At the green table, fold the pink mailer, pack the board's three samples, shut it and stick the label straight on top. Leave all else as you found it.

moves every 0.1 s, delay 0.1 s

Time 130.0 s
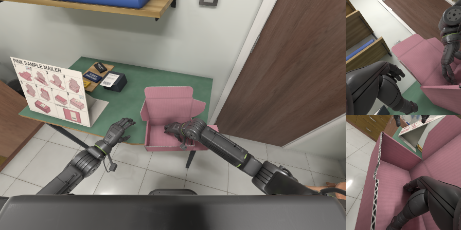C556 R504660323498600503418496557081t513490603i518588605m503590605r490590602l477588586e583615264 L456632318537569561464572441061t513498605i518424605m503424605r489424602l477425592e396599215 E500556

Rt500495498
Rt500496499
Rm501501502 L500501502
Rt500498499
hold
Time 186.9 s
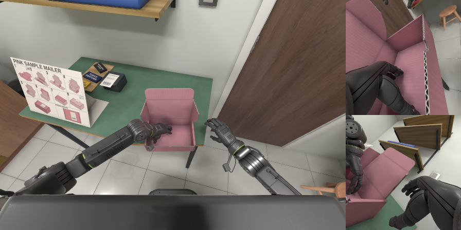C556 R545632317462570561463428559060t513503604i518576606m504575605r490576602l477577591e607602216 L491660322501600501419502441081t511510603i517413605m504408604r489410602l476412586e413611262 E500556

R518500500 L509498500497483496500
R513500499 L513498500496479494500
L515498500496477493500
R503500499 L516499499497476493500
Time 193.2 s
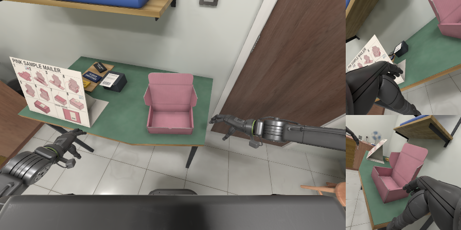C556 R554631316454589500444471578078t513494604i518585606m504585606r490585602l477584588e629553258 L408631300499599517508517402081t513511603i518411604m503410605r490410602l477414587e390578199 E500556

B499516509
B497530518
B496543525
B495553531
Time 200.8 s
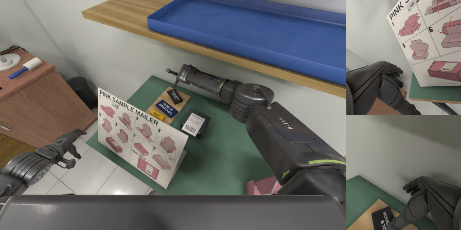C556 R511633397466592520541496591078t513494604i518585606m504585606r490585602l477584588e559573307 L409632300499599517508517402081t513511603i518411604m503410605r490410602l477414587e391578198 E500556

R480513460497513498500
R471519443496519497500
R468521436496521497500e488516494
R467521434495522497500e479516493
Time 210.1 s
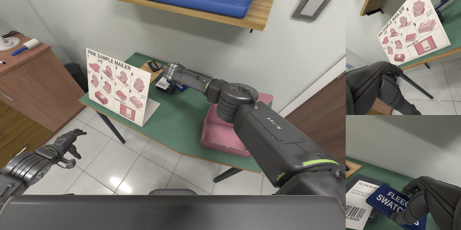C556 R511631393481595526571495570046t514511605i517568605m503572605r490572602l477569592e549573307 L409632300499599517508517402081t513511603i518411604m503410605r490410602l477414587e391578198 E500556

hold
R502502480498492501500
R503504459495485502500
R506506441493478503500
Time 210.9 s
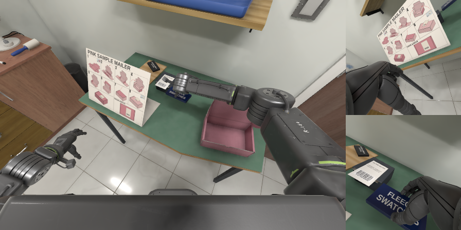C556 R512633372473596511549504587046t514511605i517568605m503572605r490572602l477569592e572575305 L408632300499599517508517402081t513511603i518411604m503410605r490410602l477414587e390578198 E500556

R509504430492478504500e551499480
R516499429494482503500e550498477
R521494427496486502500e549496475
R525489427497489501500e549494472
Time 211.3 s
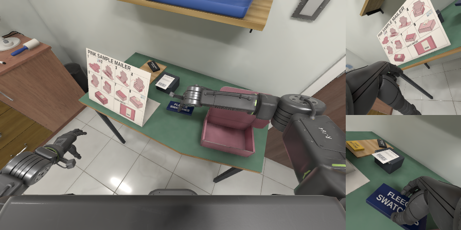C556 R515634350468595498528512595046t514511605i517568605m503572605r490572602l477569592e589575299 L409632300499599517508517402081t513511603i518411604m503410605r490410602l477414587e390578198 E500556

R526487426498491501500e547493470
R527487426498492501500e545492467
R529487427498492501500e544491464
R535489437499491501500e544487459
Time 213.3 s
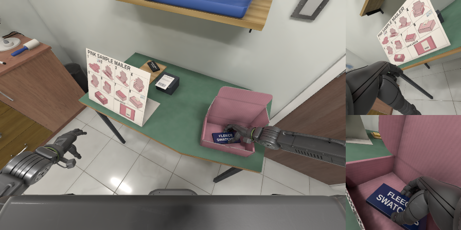C556 R573656320461592491485503599046t514511605i517568605m503572605r490572602l477569592e628566256 L408632300498599517508517402081t513511603i518411604m503410605r490410602l477414587e390578199 E500556

hold
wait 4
R499499499
R499499500
hold
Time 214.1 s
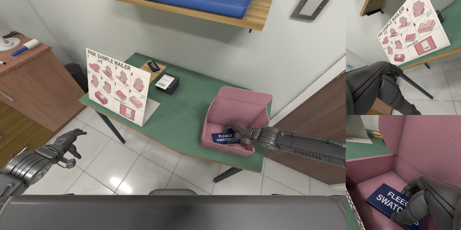C556 R573657320461592491486503599046t514511605i517568605m503572605r490572602l477569592e628567256 L408632300498599517508517402081t513511603i518411604m503410605r490410602l477414587e390578199 E500556

hold
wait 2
Rt499507500i500501500m500497500r500502500l500501500
R500498499t499494501i500509501m500505500r500508500l499510499
Rt499485500i500515500m500511500r500511500l499513497
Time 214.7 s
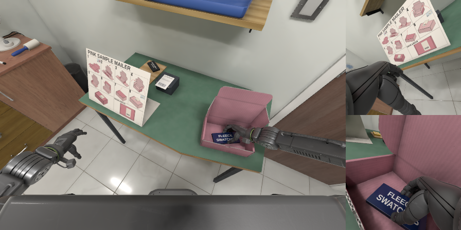C556 R573657320461592491485503599046t514511605i517568606m503573606r490573602l477570592e628567256 L408632300498599517508517402081t513511603i518411604m503410605r490410602l477414587e390578199 E500556

Rt499482499i500514499m500511499r500510500l500510497
Rt500488499l501506497
Rm500503500l500504498
Rt500499500i500501500
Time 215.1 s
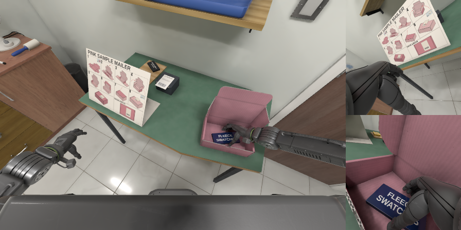C556 R573656320461592491485503599077t513495605i517583605m503584605r490584602l477582589e628567256 L408632300498599517508517402081t513511603i518411604m503410605r490410602l477414587e390578199 E500556

hold
R500498499
R500494499
R500483499
R499470499
R498456499e508473490
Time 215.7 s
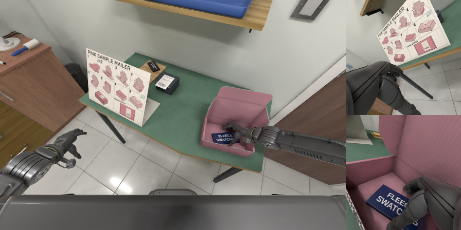C556 R573654320461592491485503599077t513495605i517584605m503584605r490584602l477583589e629565255 L408632300498599517508517402081t513511603i518411604m503410605r490410602l477414587e390578199 E500556

R494447497500499500500
R482451492
R467462486500499499500
R451477481500500498500
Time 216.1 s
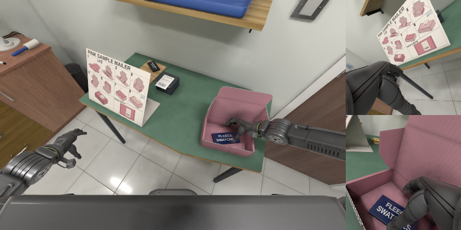C556 R572641320462592491485503599077t513495605i517584605m503584605r490584602l477583589e631558252 L408632300498599517508517402081t513511603i518411604m503410605r490410602l477414587e390579199 E500556

R440487478
R433493476501501498500
R431495475
R430496474502501499500e480531538
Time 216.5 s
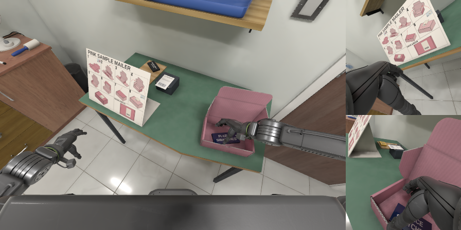C556 R555635313464593491485504599077t513495605i517584605m503584605r490584602l477583589e630561255 L408632300498599517508517402081t513511603i518411604m503410605r490410602l477414587e390579199 E500556

R431496475501501499500
R435496482501502498500
R441496494501504497500
R454495516501508496500
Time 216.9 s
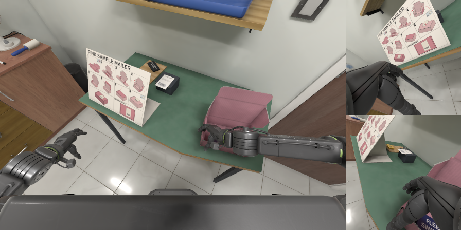C556 R534634306466594493486503599077t513495605i517584605m503584605r490584602l477583589e622571267 L408632300498599517508517402081t513511603i518411604m503410605r490410602l477414587e390578199 E500556

R466494538501512496500e459518545
R476494555501516496500e460508543
R481493565502518495500
R483493568502519495500
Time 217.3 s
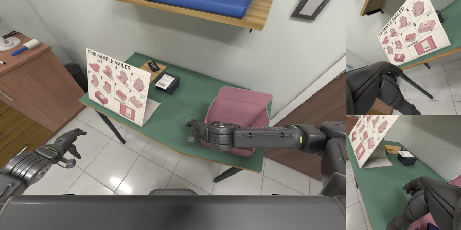C556 R521633315469595497497503600077t513495605i517584605m503584605r490584602l477583589e610578281 L408632300498599517508517402081t513511603i518411604m503410605r490410602l477414587e390578199 E500556

R484493570502519495500
R485493570502520495500e455497534
R487494569502520495500e453486536
R491494566502521496500e455474536
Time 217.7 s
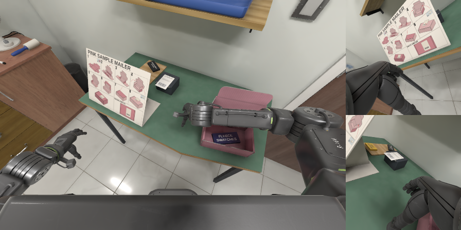C556 R516631337475597504518501598077t513495605i517584605m503584605r490584602l477583589e596579293 L409632300498599517508517402081t513511603i518411604m503410605r490410602l477414587e390578199 E500556

R497495563502522497500e458467533
R504496559503523499500e461466528
R509497556503524500500e463469523
R513497554503525500500e462473519
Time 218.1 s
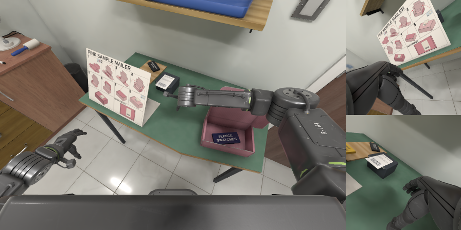C556 R514630357480597510540499592077t513495605i517584605m503584605r490584602l477583589e583571303 L409632300499599517508517402081t513511603i518411604m503410605r490410602l477414587e391578198 E500556

R514497553503526500500e460479515
R514497553504526500500e457489511
R513497553504526501500e452498508
R513498553504525501500
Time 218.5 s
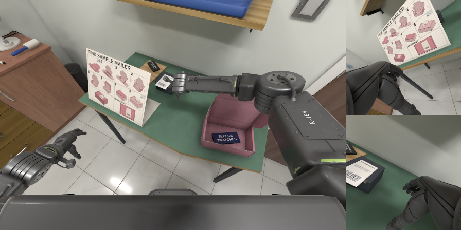C556 R517629374483597517563497578077t513495605i517584605m503584605r490584602l477583589e571564309 L409632300498599517508517402081t513511603i518411604m503410605r490410602l477414587e390578198 E500556

R513499549503524501500
R510500535502518501500
R507499519
hold
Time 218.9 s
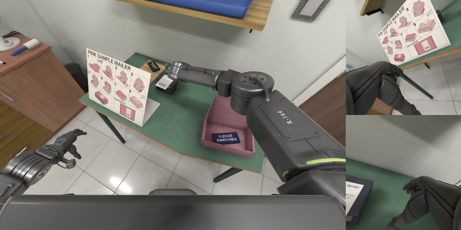C556 R521629390488596524581496559077t513495605i517584605m503584605r490584602l477583589e554566309 L409632300499599517508517402081t513511603i518411604m503410605r490410602l477414587e391578198 E500556

hold
hold
hold
hold
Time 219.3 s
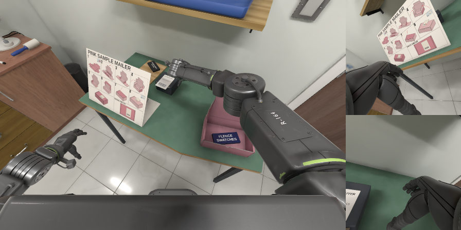C556 R522629392488596525583496556077t513495605i517584605m503584605r490584602l477583589e551567309 L409632300499599517508517402081t513511603i518411604m503410605r490410602l477414587e391578198 E500556

hold
R502500498
hold
hold
hold
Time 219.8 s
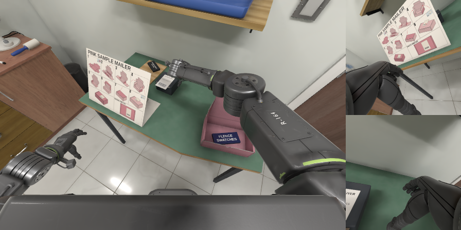C556 R522629392489596525583495556077t513495605i517584605m503584605r490584602l477583589e551567309 L409632300499599517508517402081t513511603i518411604m503410605r490410602l477414587e391578198 E500556

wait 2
Re500505499
Re500512497
Re501517495
Re499519494
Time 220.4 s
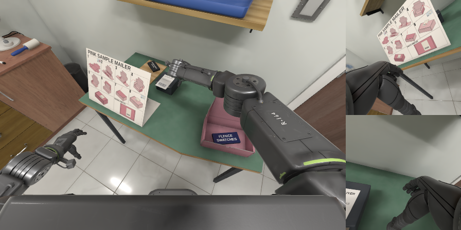C556 R522629392488596525583496556077t513495605i517584605m503584605r490584602l477583589e552568309 L409632300499599517508517402081t513511603i518411604m503410605r490410602l477414587e391578198 E500556

Re498519494
hold
hold
hold
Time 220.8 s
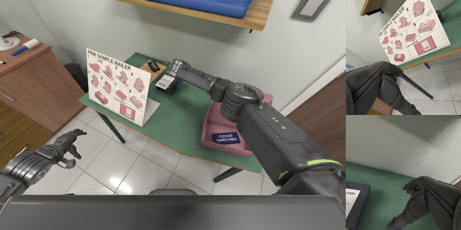C556 R522629392488596525583496556077t513495605i517584605m503584605r490584602l477583589e552573307 L409632300499599517508517402081t513511603i518411604m503410605r490410602l477414587e391578198 E500556

hold
hold
hold
B505503500
B513507501
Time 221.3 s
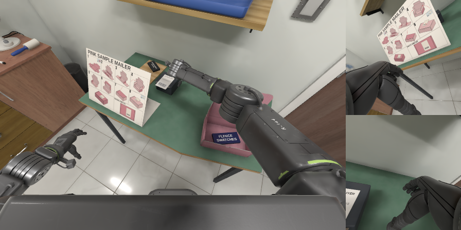C556 R522629392488596525583496556077t513495605i517584605m503584605r490584602l477583589e552574307 L409632300499599517508517402081t513511603i518411604m503410605r490410602l477414587e391578198 E500556

B522513502
B530518503
R499501502500500499500 B538523504
B544526504
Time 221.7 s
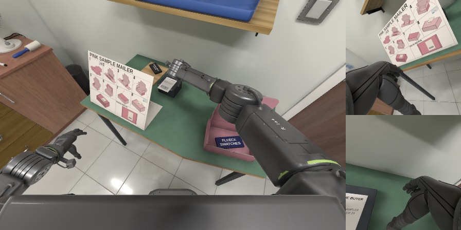C556 R521629392488596525583496556077t513495605i517584605m503584605r490584602l477583589e551574308 L408632300498599517508517402081t513511603i518411604m503410605r490410602l477414587e390579199 E500556

B550530505
B555533505
B559535506
B561536506
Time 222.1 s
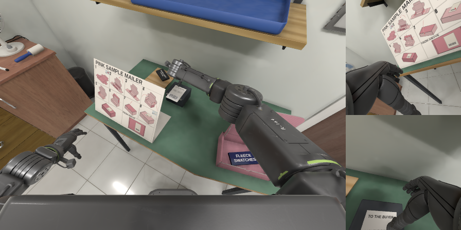C556 R522629392489596525583495556077t513495605i517584605m503584605r490584602l477583589e551574308 L408632300498599517508517402081t513511603i518411604m503410605r490410602l477414587e390579199 E500556

R501500499 B562537506
B562537506
B560536505
B558534505
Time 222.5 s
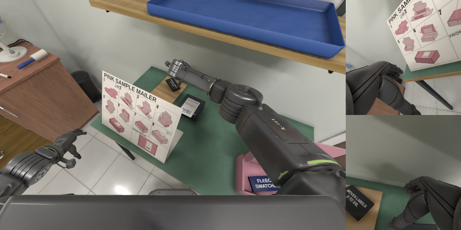C556 R522629392489596525583495556077t513495605i517584605m503584605r490584602l477583589e552574307 L409632300499599517508517402081t513511603i518411604m503410605r490410602l477414587e391578198 E500556

B554532505
B549529505
B542525504
B535521503
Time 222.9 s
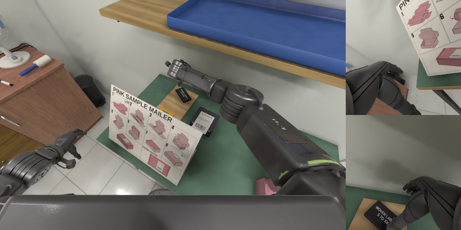C556 R522630391489596525583495556077t513495605i517584605m503584605r490584602l477583589e553574306 L409632299499599517508517402081t513511603i518411604m503410605r490410602l477414587e391578197 E500556

B528516503
B519512502
B511506501
hold
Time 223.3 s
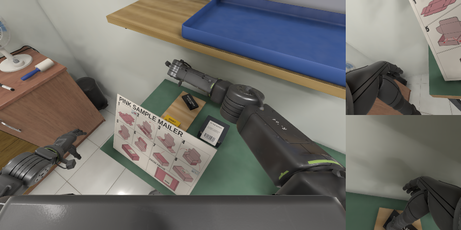C556 R522630391489596525583495556077t513495605i517584605m503584605r490584602l477583589e553574306 L409632299499599517508517402081t513511603i518411604m503410605r490410602l477414587e391578197 E500556

hold
hold
hold
hold
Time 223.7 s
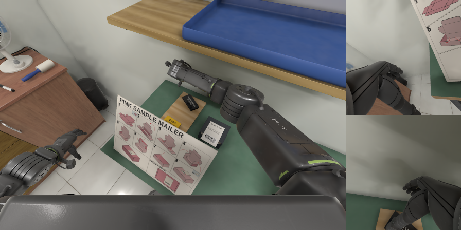C556 R522629392489596525583495556077t513495605i517584605m503584605r490584602l477583589e552574307 L409632300498599517508517402081t513511603i518411604m503410605r490410602l477414587e390578198 E500556

hold
hold
hold
R510514486497505500500
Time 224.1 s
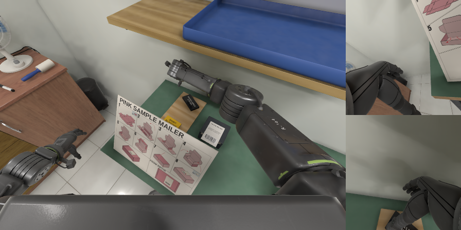C556 R522629392489596525583495556077t513495605i517584605m503584605r490584602l477583589e552574307 L409632300499599517508517402081t513511603i518411604m503410605r490410602l477414587e391578198 E500556

R518529475493509499500
R525543465490513499500e514514494
R527545463489514499500e512508497
R521534471e509501500
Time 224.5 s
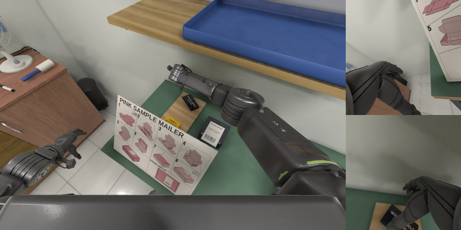C556 R526636386491597521587497550077t513495605i517584605m503584605r490584602l477583589e554577306 L409632300499599517508517402081t513511603i518411604m503410605r490410602l477414587e391578198 E500556

R513519482495507500500e505499500
hold
R503501497499501500500
hold
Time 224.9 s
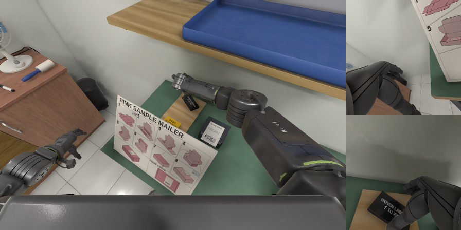C556 R531645379493599515591500542077t513495605i517584605m503584605r490584602l477583589e557578306 L409632300499599517508517402081t513511603i518411604m503410605r490410602l477414587e390578198 E500556

hold
R501515498
R500529498
R500537497
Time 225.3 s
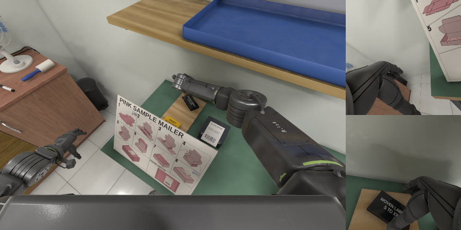C556 R531647379493599515591500542077t513495605i517584605m503584605r490584602l477583589e557578306 L409632300499599517508517402081t513511603i518411604m503410605r490410602l477414587e390578198 E500556

R500533498
R501522498
hold
hold
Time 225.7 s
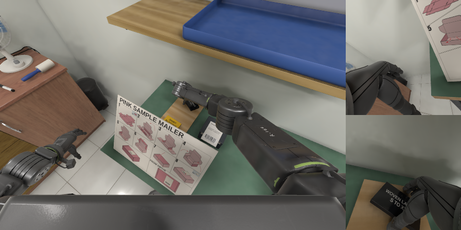C556 R531657379493599514591500542077t513495605i517584605m503584605r490584602l477583589e550583303 L409632300499599517508517402081t513511603i518411604m503410605r490410602l477414587e391578198 E500556

hold
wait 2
Rt500505500i500494500m500495500r500495500l500495502
R501499499t500511500i500488500m500489500r500489500l500489503
Rt500511500i500488500m500488500r500489500l500488503
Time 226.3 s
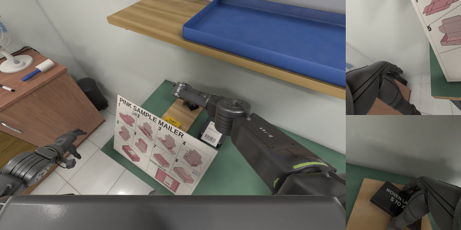C556 R531658379493599515591500542075t513496605i517583605m503584605r490583602l477581589e549584303 L409632300499599517508517402081t513511603i518411604m503410605r490410602l477414587e391578198 E500556

Rt500510500i500488500m500488500r500489500l500489501
Rt500510500i500490500m500488500r500489500
Rt500502500i500499500m500501500r500495500l499507498
Rt499508500i500499500m500503500l500506499
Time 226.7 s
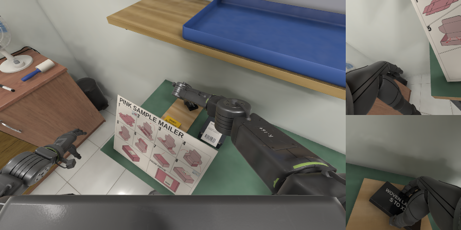C556 R531657379493599515591500542053t513504605i517570605m503570606r490569602l477567593e549584303 L409632300499599517508517402081t513511603i518411604m503410605r490410602l477414587e391578198 E500556

Rt499515499i500497500m501502499l500503499
Ri500495500m501498499l500501500
R501499499t500514499i500492499m500496499l499500500
Ri500491499
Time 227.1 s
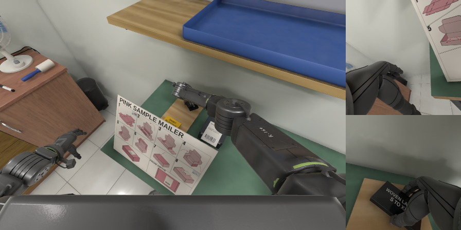C556 R531657379493599515591500542053t513506605i517571606m504572605r489570603l477572592e549584303 L409632300499599517508517402081t513511603i518411604m503410605r490410602l477414587e391578198 E500556

Rt500513499l500500499
Rl501500500
Rt500514499l500499500
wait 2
R501497499
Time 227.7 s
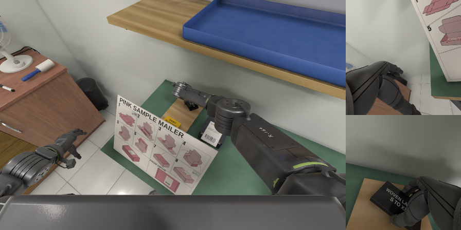C556 R531657379493599515591500542052t513506605i517571605m503571605r490570602l477572592e548584303 L409632300499599517508517402081t513511603i518411604m503410605r490410602l477414587e391578198 E500556

R501495499
R501486499500499500500
R500474500
R495461505501498499500
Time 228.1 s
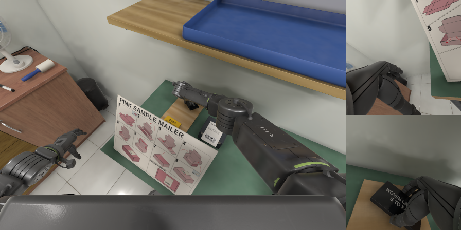C556 R531655379494599514591500542052t513506605i517571605m503571605r489570602l477571592e550583303 L409632300499599517508517402081t513511603i518411604m503410605r490410602l477414587e391578198 E500556

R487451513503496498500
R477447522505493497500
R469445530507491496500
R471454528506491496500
